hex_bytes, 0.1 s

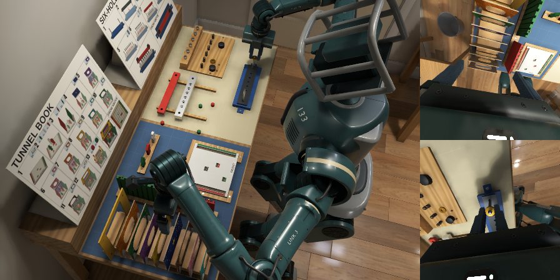R 218 1177 1138, -1 100 -1, 96 0 -27, 19. L -54 984 425, 1 100 0, 26 0 97, 110. Base. Camera 2067, 3 84 54, 100 -4 0

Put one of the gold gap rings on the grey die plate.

80280286D800800800FFF800800800800800800000800800800
